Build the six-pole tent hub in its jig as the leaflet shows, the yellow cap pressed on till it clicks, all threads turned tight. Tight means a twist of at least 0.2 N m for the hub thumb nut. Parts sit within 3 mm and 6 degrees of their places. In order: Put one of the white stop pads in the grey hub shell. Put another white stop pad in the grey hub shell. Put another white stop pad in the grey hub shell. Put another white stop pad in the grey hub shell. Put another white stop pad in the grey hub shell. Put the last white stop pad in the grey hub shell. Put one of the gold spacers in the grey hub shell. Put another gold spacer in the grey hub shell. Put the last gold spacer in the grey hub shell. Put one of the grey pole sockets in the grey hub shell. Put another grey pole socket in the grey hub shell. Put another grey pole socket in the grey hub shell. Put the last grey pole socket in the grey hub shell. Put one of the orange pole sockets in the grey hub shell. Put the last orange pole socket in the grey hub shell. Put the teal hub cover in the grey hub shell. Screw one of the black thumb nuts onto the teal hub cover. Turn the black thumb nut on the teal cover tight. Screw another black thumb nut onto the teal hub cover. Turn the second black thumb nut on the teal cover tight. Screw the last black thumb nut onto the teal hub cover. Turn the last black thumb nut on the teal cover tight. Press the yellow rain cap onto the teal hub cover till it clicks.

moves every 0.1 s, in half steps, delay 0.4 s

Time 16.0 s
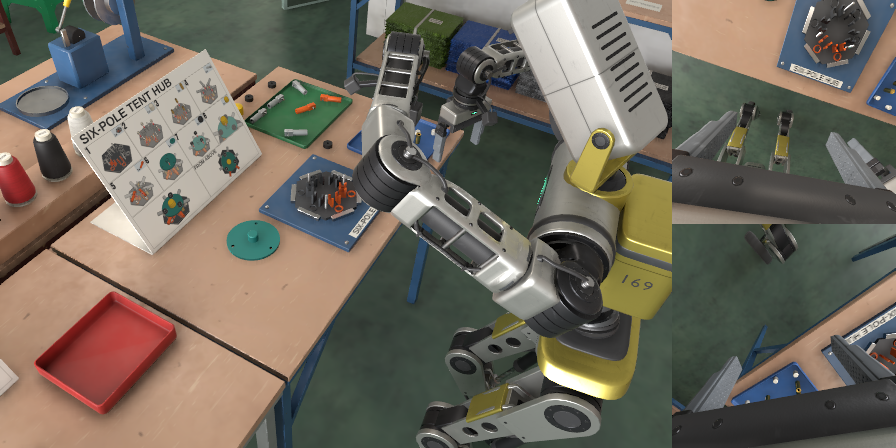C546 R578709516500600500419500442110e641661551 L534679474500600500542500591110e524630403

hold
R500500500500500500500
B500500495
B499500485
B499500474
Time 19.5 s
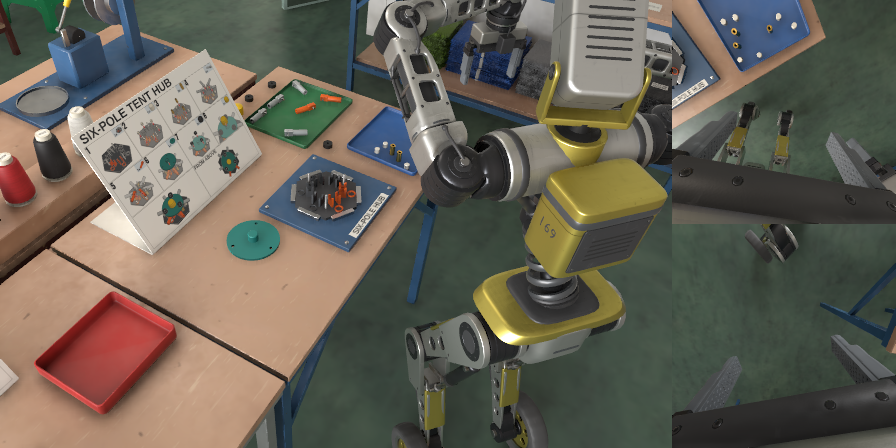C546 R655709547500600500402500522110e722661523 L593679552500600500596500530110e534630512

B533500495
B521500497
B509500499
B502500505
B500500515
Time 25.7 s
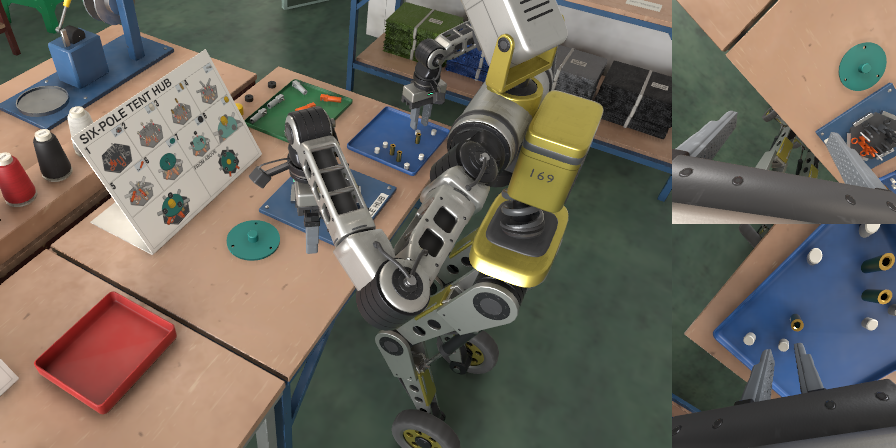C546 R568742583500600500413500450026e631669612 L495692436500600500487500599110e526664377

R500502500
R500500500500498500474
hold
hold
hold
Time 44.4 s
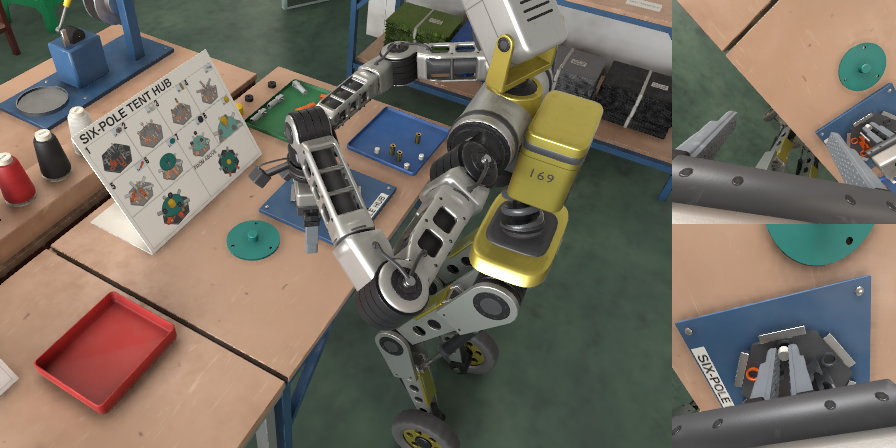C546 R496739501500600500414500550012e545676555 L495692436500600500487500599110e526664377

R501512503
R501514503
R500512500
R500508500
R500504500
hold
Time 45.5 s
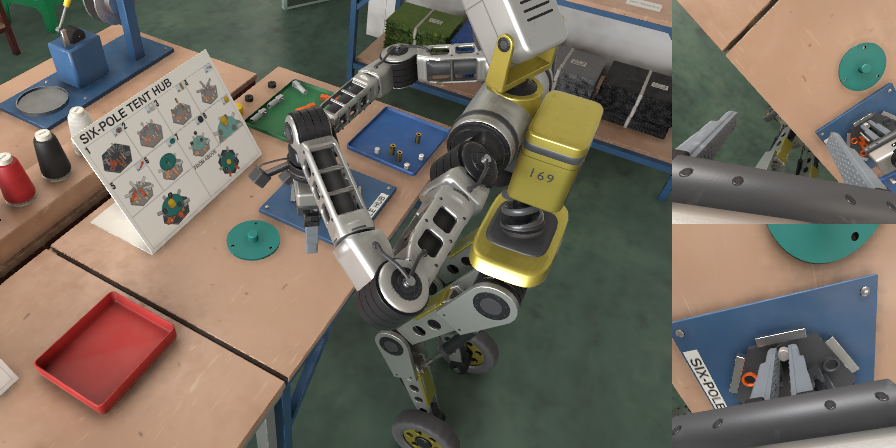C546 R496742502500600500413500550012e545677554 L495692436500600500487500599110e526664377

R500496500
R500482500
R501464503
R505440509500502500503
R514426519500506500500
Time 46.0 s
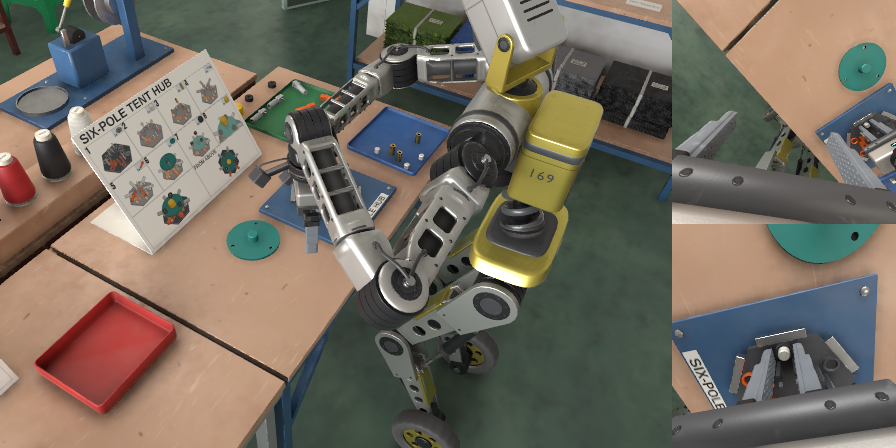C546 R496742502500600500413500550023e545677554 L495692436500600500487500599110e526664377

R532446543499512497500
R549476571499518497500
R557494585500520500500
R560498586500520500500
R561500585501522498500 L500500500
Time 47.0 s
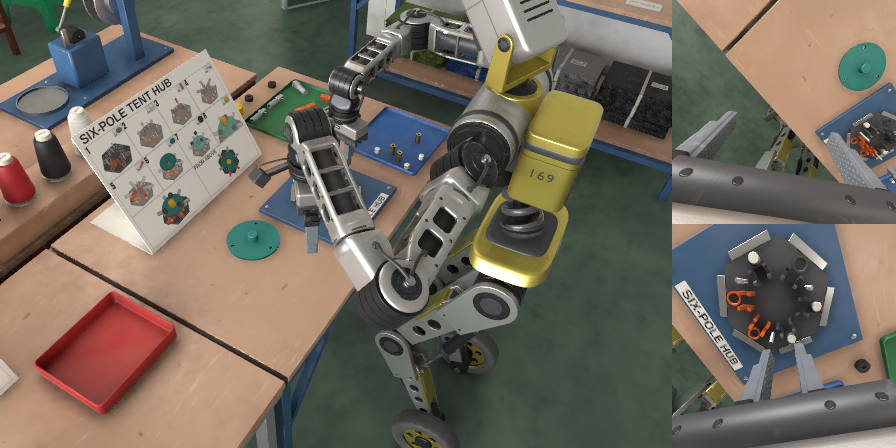C546 R516726530500600500428500569026e560669587 L495692436500600500487500599110e526664377

R561504585498520499500
R556510580501520498500
R540532557501514498500
R523552533501508498500
R509548514
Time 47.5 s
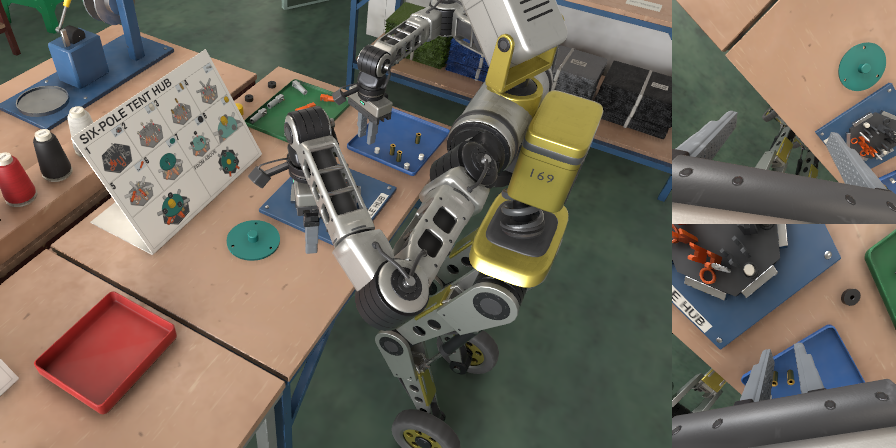C546 R532727554500600499443500582026e583669606 L495692436500600500487500599110e526664377

R502532505e502504501
R500516500e498500499
hold
hold
hold
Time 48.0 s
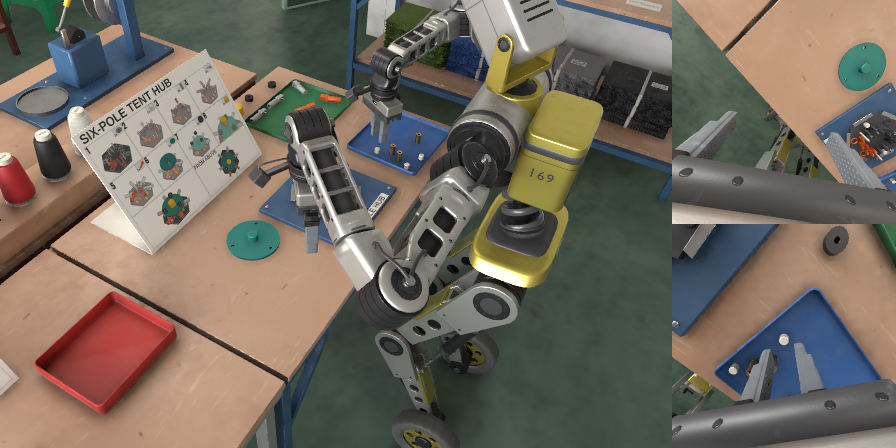C546 R539737562501600500450501586026e592672609 L495692436500600500487500599110e526664377

R498500499500506500500
R498502499500514500500
R500506500500522500500
R500510500502528501500
R500518500502528501500
R501526498500524500500
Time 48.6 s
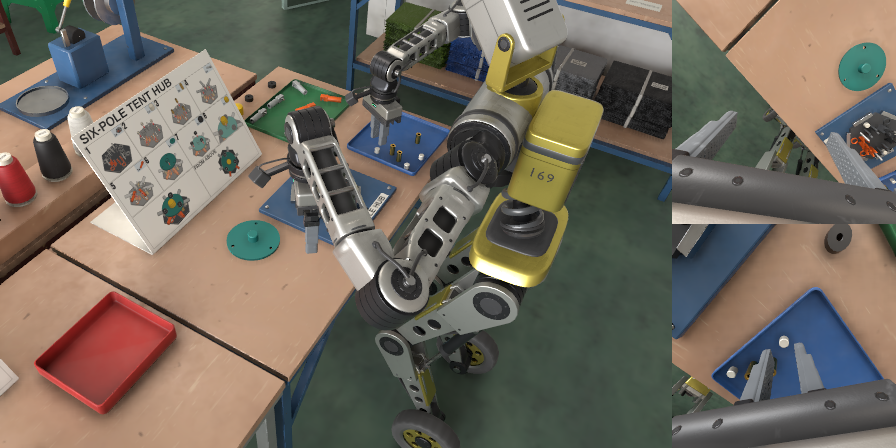C546 R538738562501600500452500588026e592673609 L495692436500600500487500599110e526664377

R500528500499514502500
R500526500
R500520500
R500512500
hold
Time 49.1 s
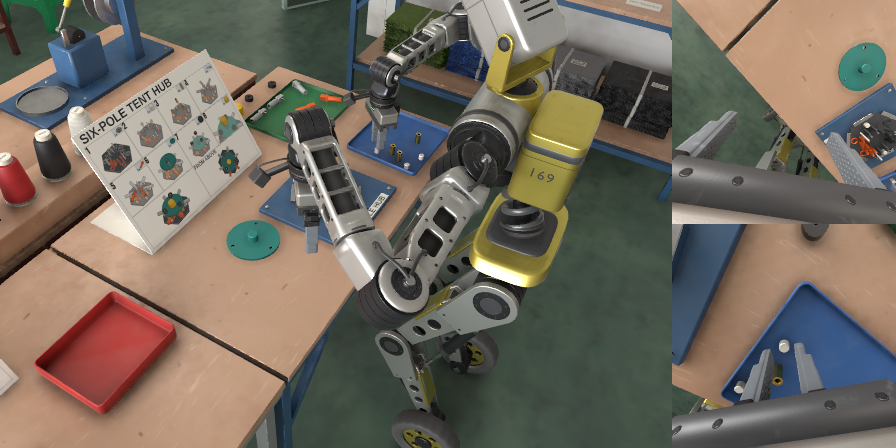C546 R538743562500600500474500597026e592676609 L495692436500600500487500599110e526664377

hold
R500500500500500500474
hold
hold
hold
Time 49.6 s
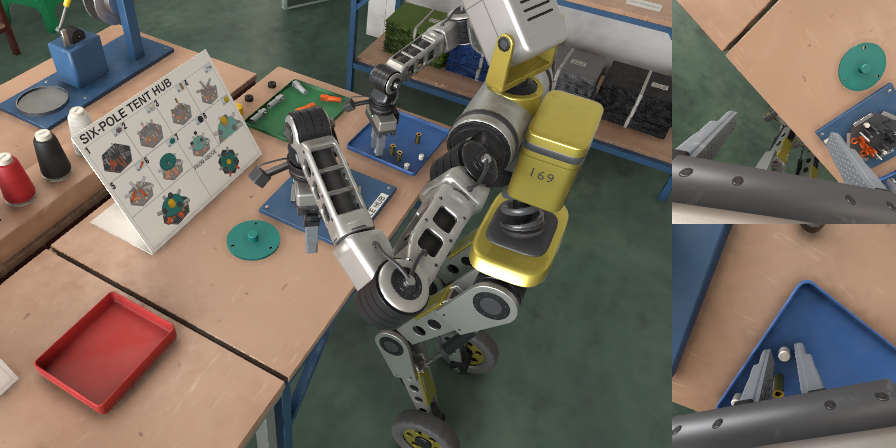C546 R538746562500600500474500597026e592677608 L495692436500600500487500599110e526664377

R500498500
R500480500
R500458500
R500432500
R495416496
R474426474501504498500e462466492
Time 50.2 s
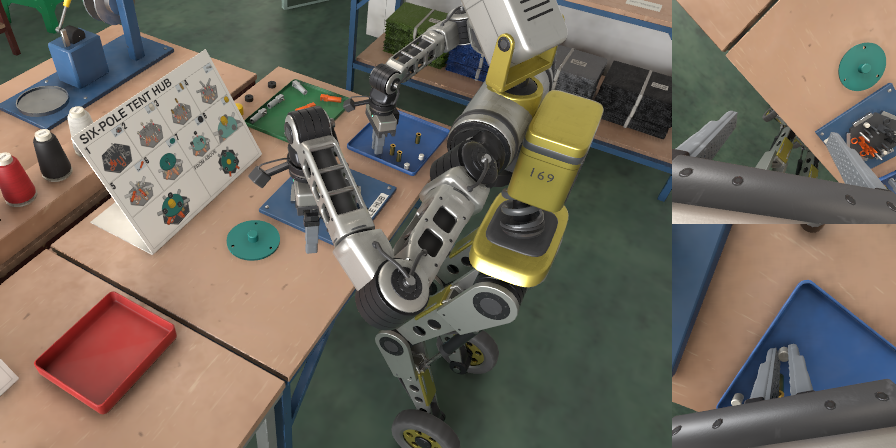C546 R538745562500600500474500597012e592677608 L495692436500600500487500599110e526664377

R448450451501508498500e429476474
R431474436501510498500e411490458
R423492429500512500500e407498446
R420500425499512502500
R420500425499512502500
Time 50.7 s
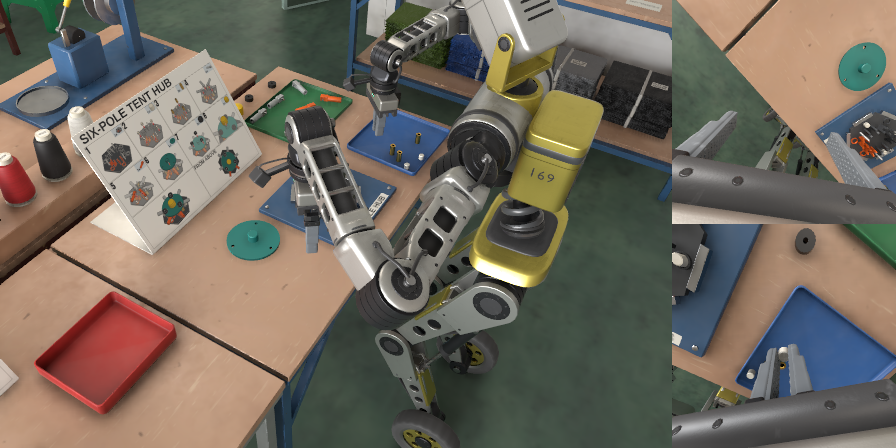C546 R534727558500600500476500597012e585669606 L495692436500600500487500599110e526664377

R420500425499512502500
R420502425499512502500
R419502427499512502500
R419502427499512502500
R424510431501512503500
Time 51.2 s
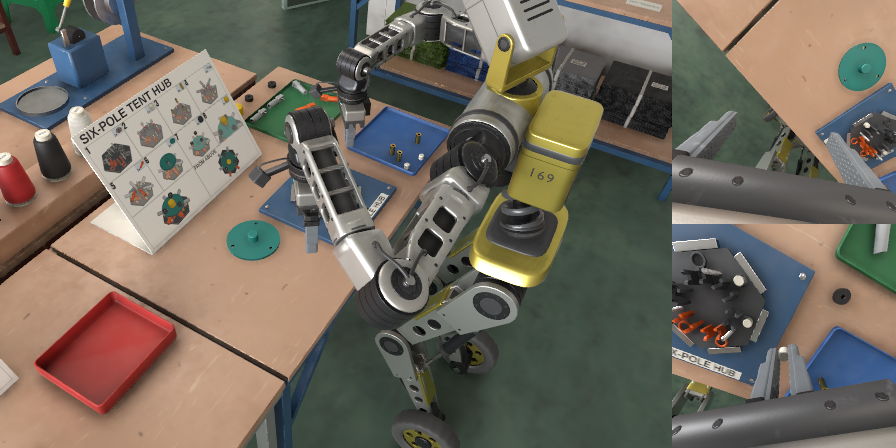C546 R513725539501600500487500599012e561669588 L495692436500600500487500599110e526664377

R434524439501510503500
R457546461
R480562486499502502500
R494556500
R499538502
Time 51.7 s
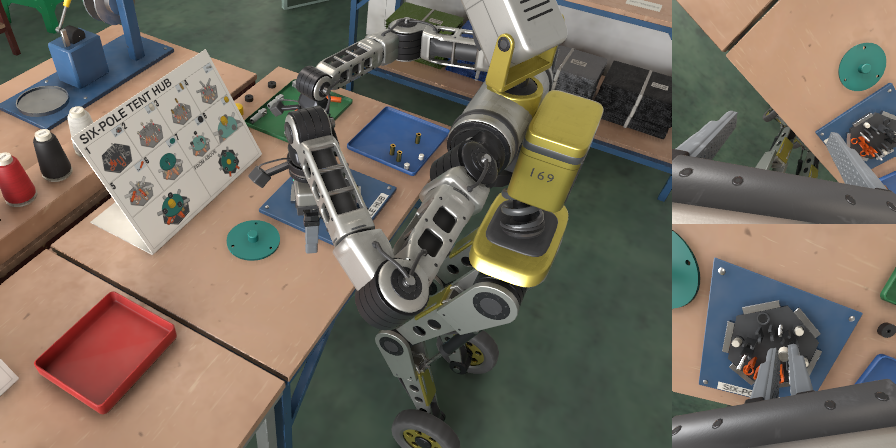C546 R493727519501600500498500600012e546670563 L495692436500600500487500599110e526664377

R500520500
R499506502
hold
hold
R500506500
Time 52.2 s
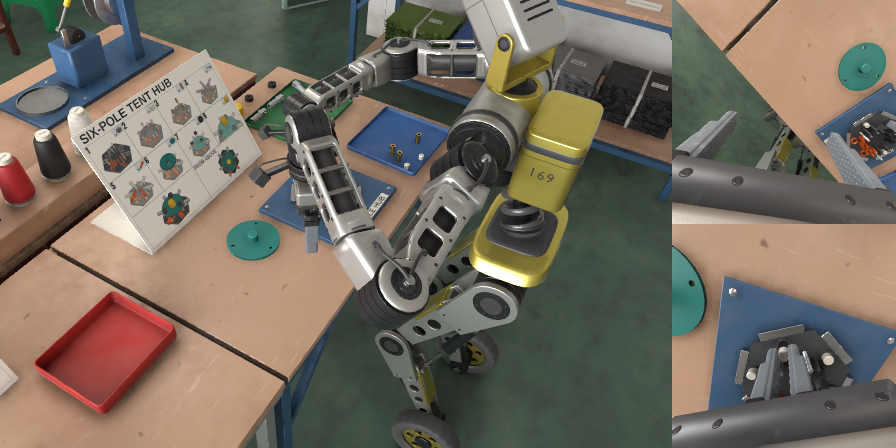C546 R489739515500600500500500600012e546676558 L495692436500600500487500599110e526664377

R498510499
R498514499
R500512500
R500508500
hold
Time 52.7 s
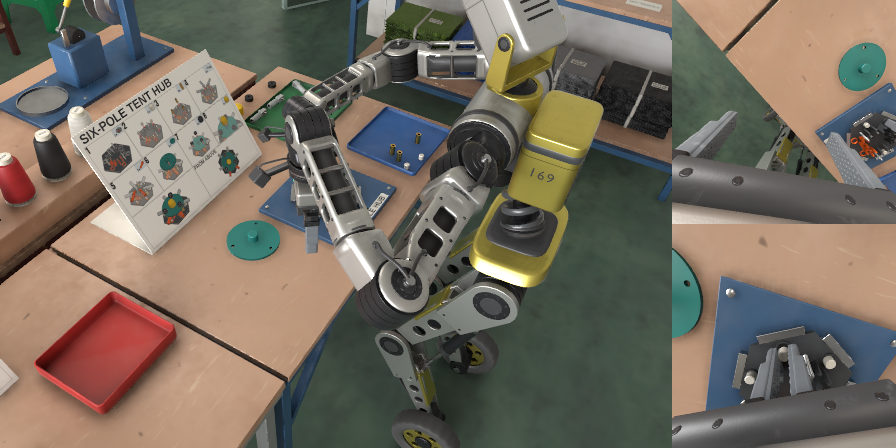C546 R488740515500600500500500600012e546676558 L495692436500600500487500599110e526664377

hold
R500500500500500500511
hold
hold
hold
R500498500
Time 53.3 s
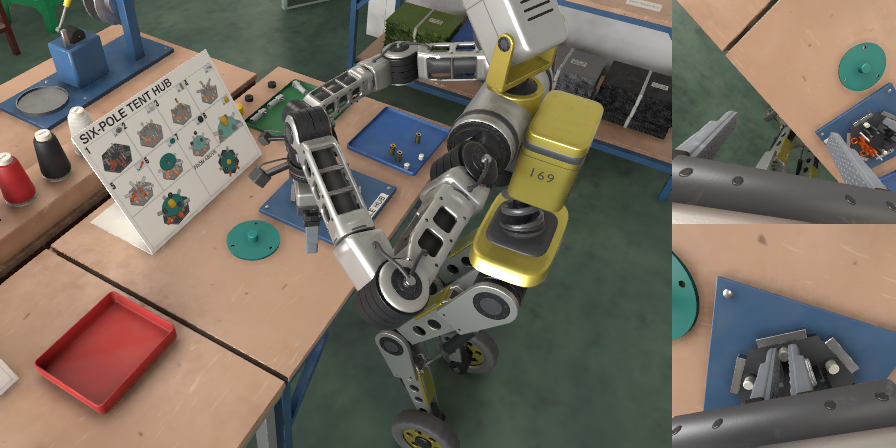C546 R488742515500600500500500600012e546677558 L495692436500600500487500599110e526664377

R500482500
R502462501
R510438506
R523426511
R553446523
R582478537
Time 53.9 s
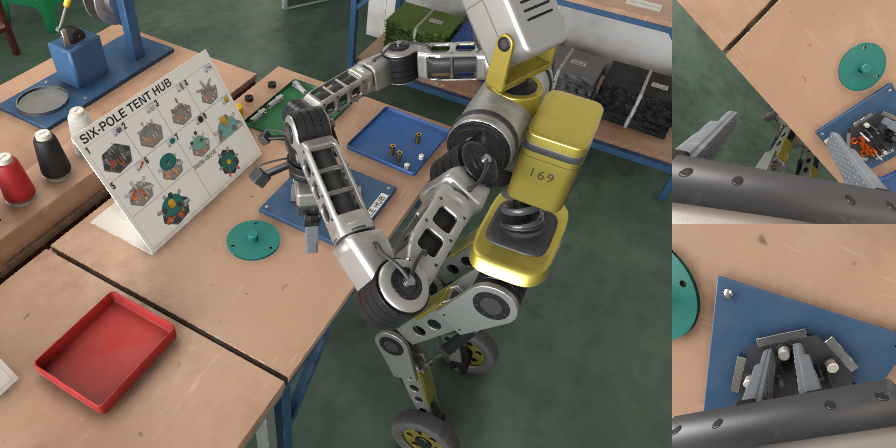C546 R488739515500600500500500600023e546675559 L495692436500600500487500599110e526664377

R594496544
R596500545
R599502544
R599502544
R599504544
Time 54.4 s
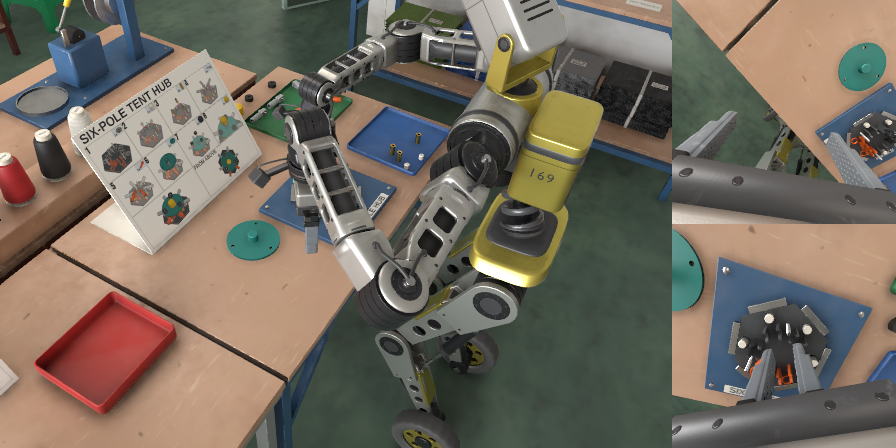C546 R502727521499600500500500600023e552670577 L495692436500600500487500599110e526664377

R599504544
R599502544
R597502543
R597504543
R591510541
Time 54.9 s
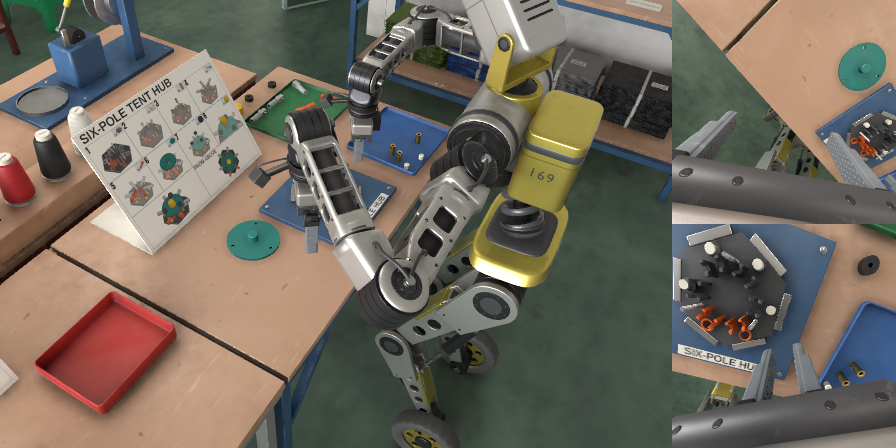C546 R528727534499600500500500600023e569670596 L495692436500600500487500599110e526664377

R568532529
R541552516
R519550507
R505534504
R499518502
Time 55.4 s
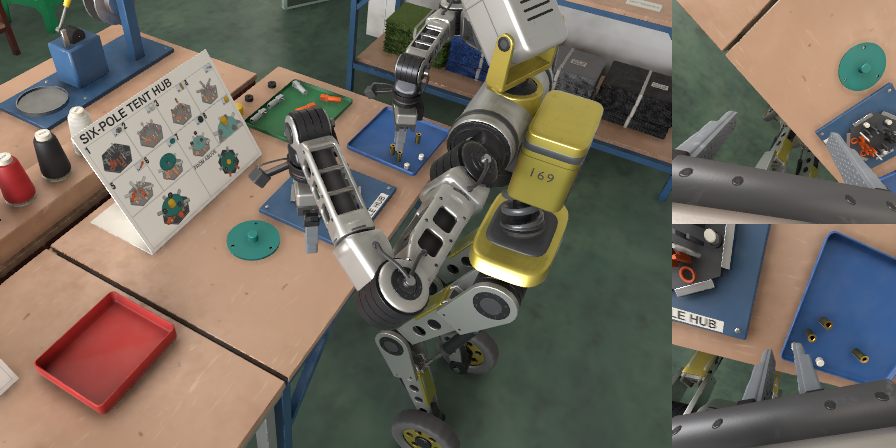C546 R555730545499600500500500600023e590672609 L495691436500600500487500599110e526664377

R500506500
hold
hold
R500512500
R500526500
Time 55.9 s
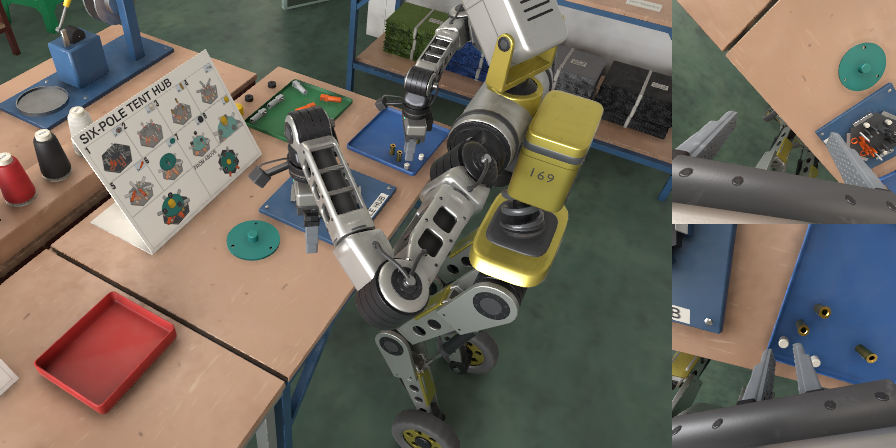C546 R557738547500600500500500600023e593676609 L495692436500600500487500599110e526664377

R501532498
R501528498e497508497
R500520500
R499510502
R500504500
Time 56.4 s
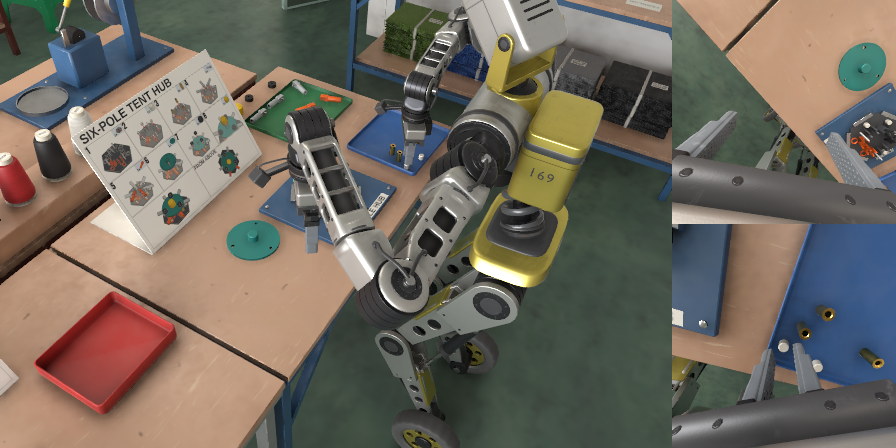C546 R557742546500600500500500600023e593679608 L495692436500600500487500599110e526664377

hold
hold
R500500500500500500477
hold
hold
hold
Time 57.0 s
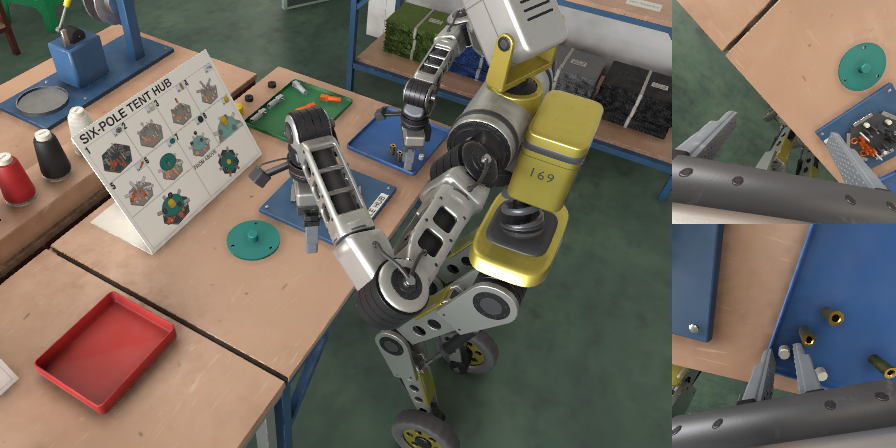C546 R557745546500600500500500600023e593679608 L495692436500600500487500599110e526664377

R500496500
R500480500
R500460500
R498432499
R492416493
R466432471
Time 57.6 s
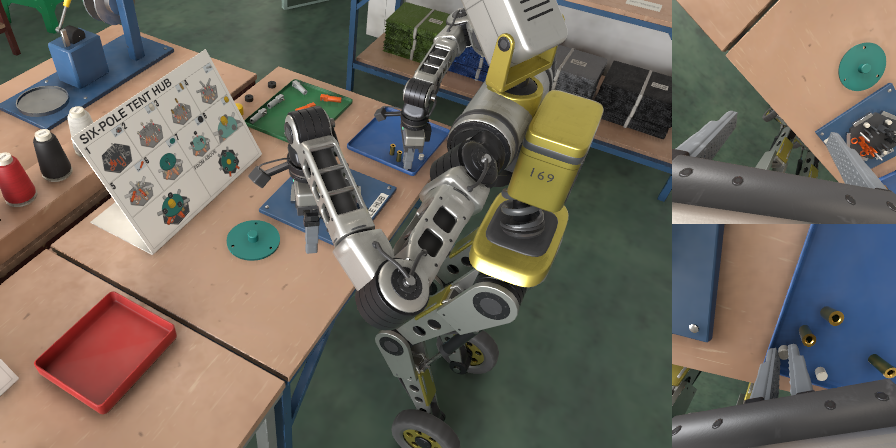C546 R557744546500600500500500600012e593678608 L495692436500600500487500599110e526664377

R438460450
R420482436e398490447
R416494430e402492437
R417500428
R416502430
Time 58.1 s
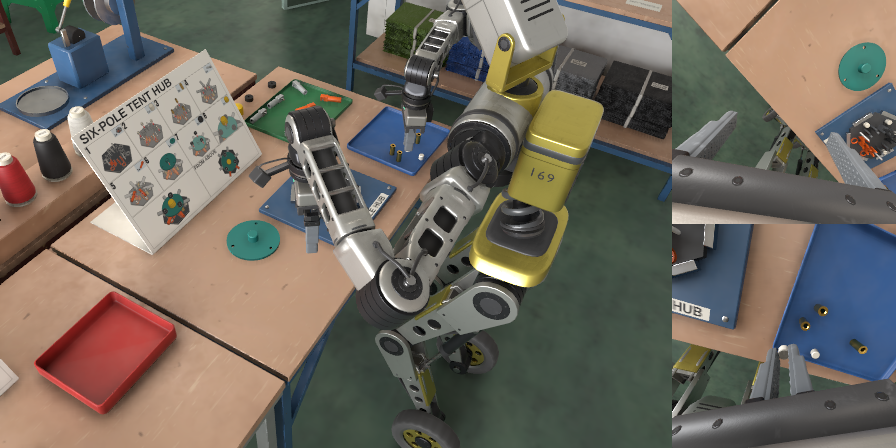C546 R552727542500600500500500600012e582671605 L495691436500600500487500599110e526664377

R415506432
R422514437
R446538457
R474558479
R491554494
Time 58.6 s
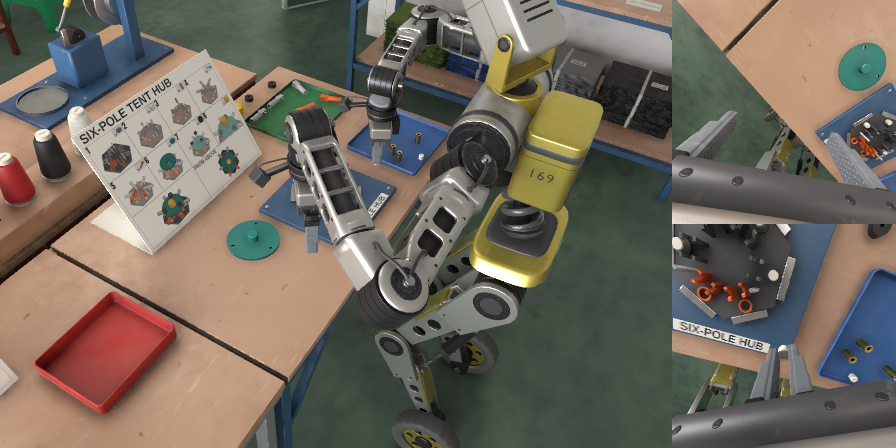C546 R529726523501600500500500600012e559671586 L495691436500600500487500599110e526664377

R496538499
R499520502
hold
R500502500
hold
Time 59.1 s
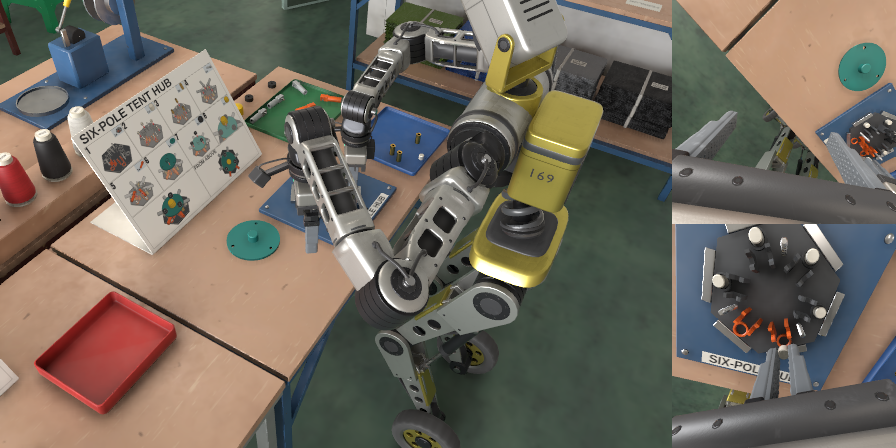C546 R520737515500600500500500600012e554677578 L495691436500600500487500599110e526664377

hold
R500506500
R500512500
R500514500
R500512500
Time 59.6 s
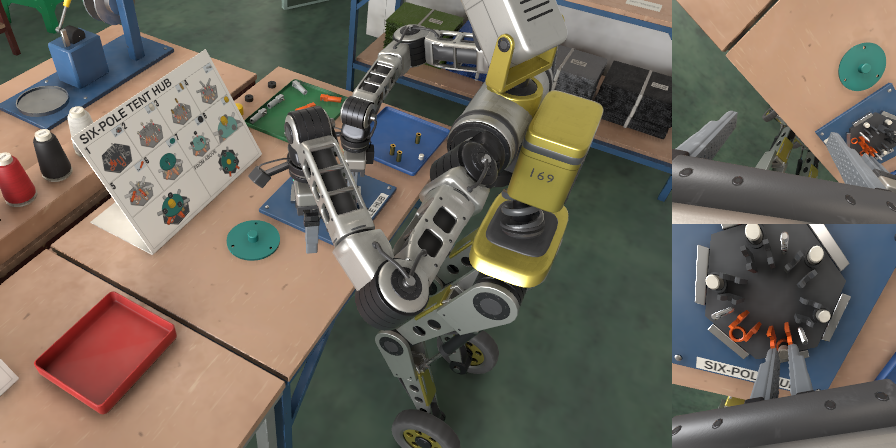C546 R520738515500600500500500600012e554677578 L495692436500600500487500599110e526664377

hold
R500502500
hold
hold
R500502500500500500511
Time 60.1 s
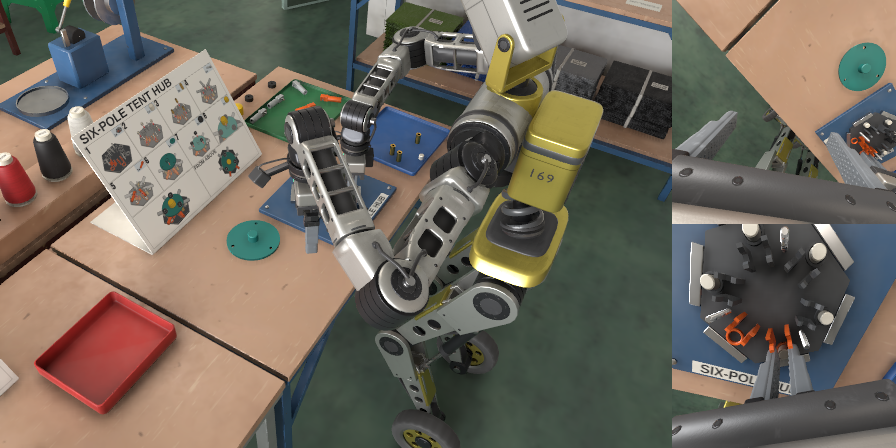C546 R520741515500600500500500600012e554678578 L495692436500600500487500599110e526664377

hold
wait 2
R500490500
R500472500
R504450506500492500500
R512432513499478502503
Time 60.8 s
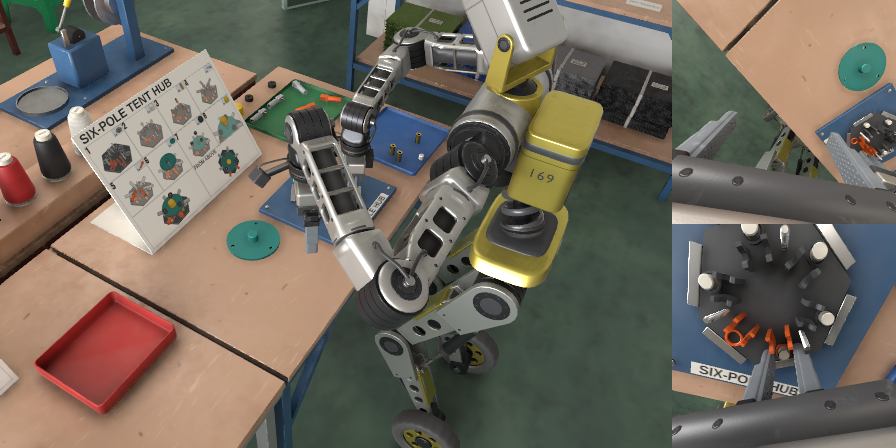C546 R520741515500600500500500600023e554679578 L495692436500600500487500599110e526664377

R525438523500458504500
R539466533500438504500
R545490539499426504500
R548498543496424505500
R548500541496424505500
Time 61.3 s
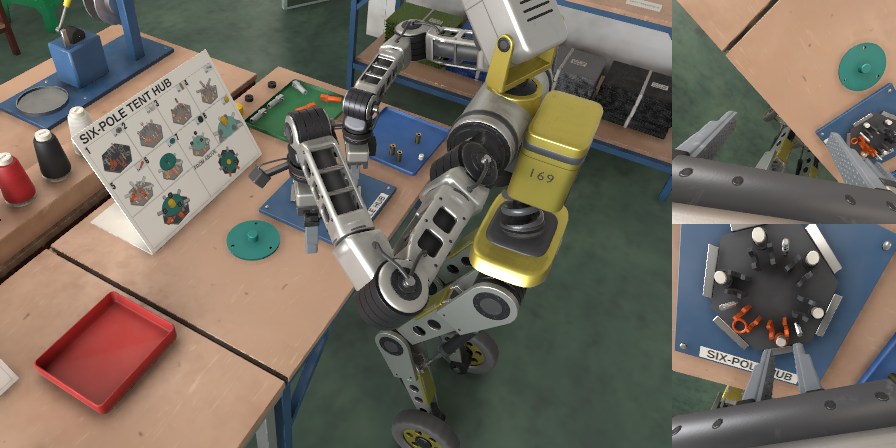C546 R521729517499600500488500599026e556671582 L495692436500600500487500599110e526664377

R548502541497422503500
R548502541497422503500
R548500541495422502500
R551500540495422502500
R551500540494422500500
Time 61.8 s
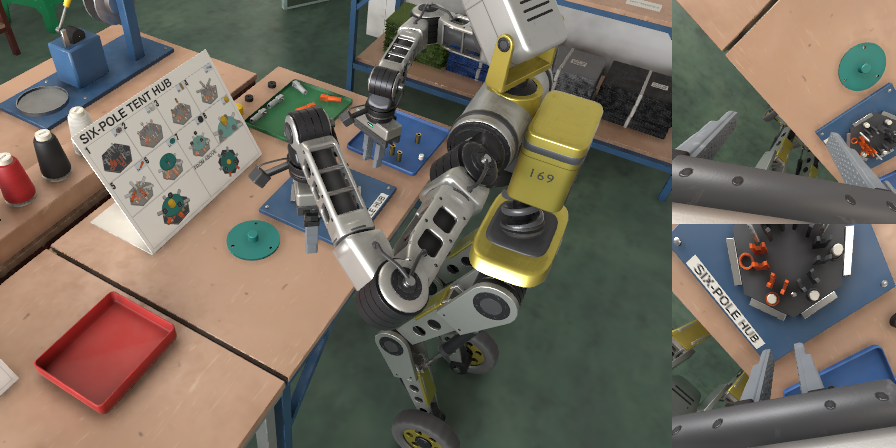C546 R534727528495600495427500569026e569670597 L495692436500600500487500599110e526664377

R550500541494422500500
R550500541494422500500e565492526
R552500542494422498500e562486523
R550500541494422498500
R552502542495422496500
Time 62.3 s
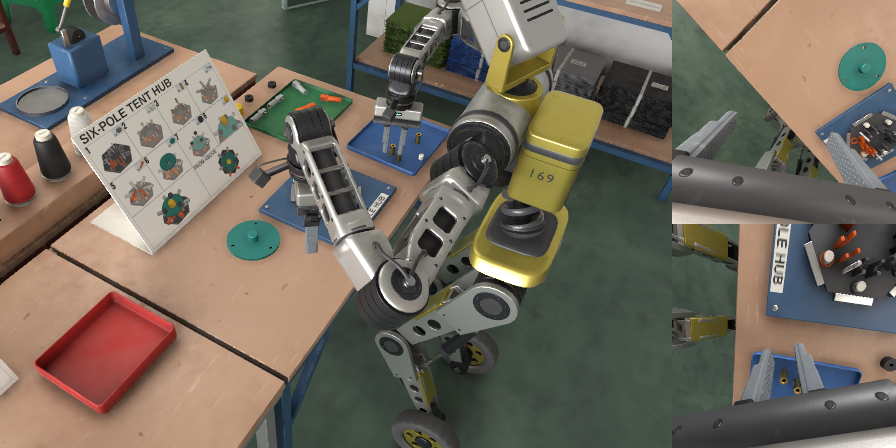C546 R548727539500599488400500502026e588669608 L495692436500600500487500599110e526664377

R553504545496422494500
R545518537498432495500
R532542528499450497500
R519550516499470497500
R508540507
